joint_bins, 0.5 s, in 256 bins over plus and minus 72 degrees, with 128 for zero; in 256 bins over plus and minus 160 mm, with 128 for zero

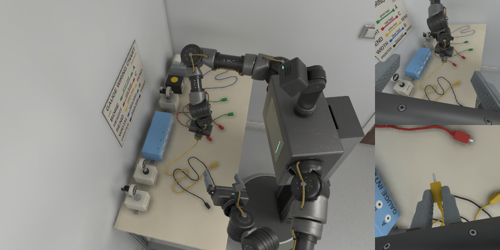R joints 94 23 -125 122 -62 -24 112, 439 -201 938, 18 -4 -98, -94 29 -19, 15. L joints 56 71 -17 143 -48 28 -101, 359 191 1330, 17 -92 -36, -91 0 -43, 110. Torso joints 849. Base. Camera 415 605 2345, 5 -53 -85, -100 4 -8

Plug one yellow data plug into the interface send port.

126 141 130 132 130 107 75 0 129 128 128 128 128 129 129 255 126 128 128 128
